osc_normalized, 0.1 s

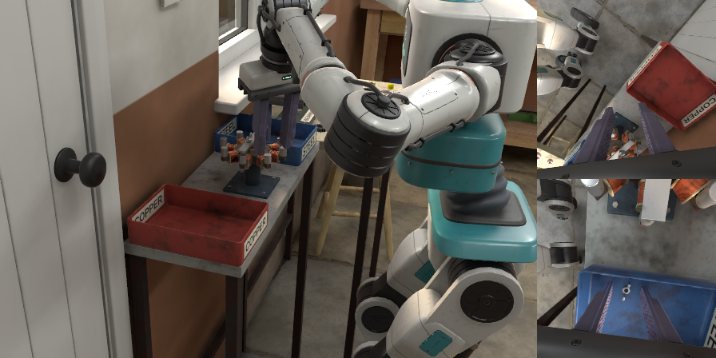R 412 -162 26, 0 0 -100, 99 -17 0, 46. L 369 200 192, 9 -23 -97, 79 61 -8, 42. Base. Camera 211 1196 619, 14 -88 -44, -98 -18 4

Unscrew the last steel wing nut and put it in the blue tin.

[0.002, 0.006, 0.126, 0.000, -0.001, -0.016, 0.28, 0.000, 0.000, 0.000, 0.000, 0.000, 0.000, 0.35, 0.000, 0.000, 0.000]
